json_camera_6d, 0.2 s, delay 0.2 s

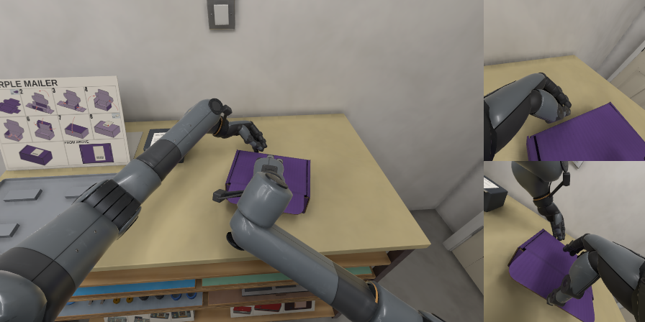R 53 64 623, 5 49 87, 18 -86 47, 96, tips 18 -7 122, 29 104 124, 6 107 125, -18 108 121. L 62 -47 773, 70 70 13, -39 53 -75, 0, tips 16 -43 123, 24 -54 124, 6 -51 125, -13 -52 121. Base. Camera 1443, 0 -71 -70
{"right": {"position": [0.053, 0.064, 0.623], "rotation": [-0.981, -0.136, 0.135, 0.185, -0.862, 0.473], "gripper": 0.096, "thumb": [0.018, -0.007, 0.122], "index": [0.029, 0.104, 0.124], "middle": [0.006, 0.107, 0.125], "ring": [-0.018, 0.108, 0.121]}, "left": {"position": [0.062, -0.047, 0.773], "rotation": [0.603, -0.474, -0.642, -0.389, 0.528, -0.755], "gripper": 0.000, "thumb": [0.016, -0.043, 0.123], "index": [0.024, -0.054, 0.124], "middle": [0.006, -0.051, 0.125], "ring": [-0.013, -0.052, 0.121]}, "base": [0.000, 0.000, 0.000]}

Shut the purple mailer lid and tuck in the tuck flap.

{"right": {"position": [0.055, 0.052, 0.633], "rotation": [-0.980, -0.143, 0.141, 0.193, -0.864, 0.465], "gripper": 0.096, "thumb": [0.018, -0.008, 0.122], "index": [0.029, 0.105, 0.124], "middle": [0.006, 0.107, 0.125], "ring": [-0.018, 0.107, 0.121]}, "left": {"position": [0.085, -0.030, 0.789], "rotation": [0.602, -0.470, -0.646, -0.397, 0.525, -0.753], "gripper": 0.000, "thumb": [0.016, -0.045, 0.122], "index": [0.024, -0.051, 0.124], "middle": [0.006, -0.050, 0.124], "ring": [-0.013, -0.052, 0.121]}, "base": [0.000, 0.000, 0.000]}
